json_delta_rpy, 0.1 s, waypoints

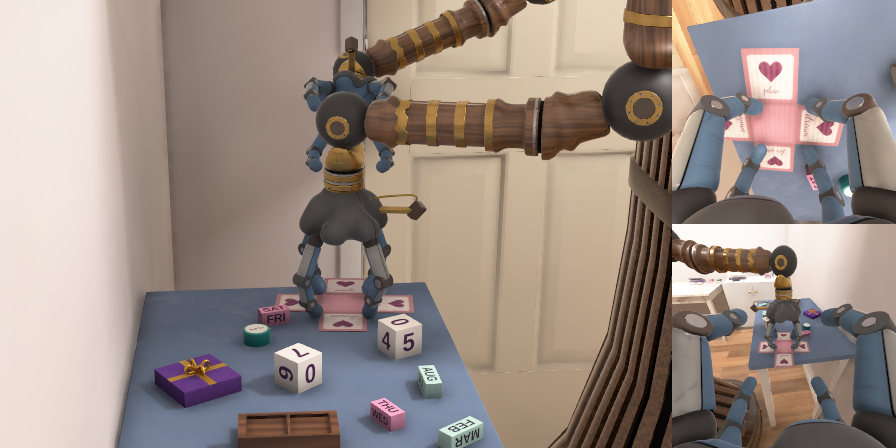R 463 -166 1031, 6 98 -21, 70 -19 -69, 140, tips 0 -80 179, 80 0 179, 0 80 179, -80 0 179. L 480 102 842, 0 -9 -100, -67 74 -6, 88, tips 0 54 179, 53 0 179, 0 -53 179, -54 -1 179. Base. Camera 523 1665 1472, -2 -95 -31, -100 2 0

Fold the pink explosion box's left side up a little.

{"right": {"position": {"x": 0.1, "y": -0.1, "z": 0.1}, "rotation": {"roll": -0.3, "pitch": 0.2, "yaw": 0.0}, "grip": 0.71, "thumb": {"thumb_x": 0.0, "thumb_y": 0.1, "thumb_z": 0.0}, "index": {"index_x": 0.5, "index_y": 0.0, "index_z": -0.1}, "middle": {"middle_x": 0.0, "middle_y": 0.5, "middle_z": -0.2}, "ring": {"ring_x": -0.5, "ring_y": 0.0, "ring_z": -0.2}}, "left": {"position": {"x": 0.1, "y": 4.0, "z": -2.0}, "rotation": {"roll": -0.3, "pitch": -0.1, "yaw": 0.0}, "grip": 0.41, "thumb": {"thumb_x": 0.0, "thumb_y": -2.1, "thumb_z": -0.5}, "index": {"index_x": -4.5, "index_y": 0.0, "index_z": -0.5}, "middle": {"middle_x": 0.0, "middle_y": 4.5, "middle_z": -0.5}, "ring": {"ring_x": 3.0, "ring_y": 0.9, "ring_z": -0.5}}, "base": {"forward": 0.8, "left": -0.3, "turn_left": 0.0}}
